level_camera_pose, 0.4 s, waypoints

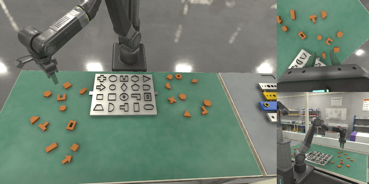R -373 628 520, -2 100 -2, -73 0 68, 44. Base. Camera 853, 6 80 59, 100 -7 0
R407657380498600498427500568044 B500500500

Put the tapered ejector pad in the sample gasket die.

R385681362499600499419500559045
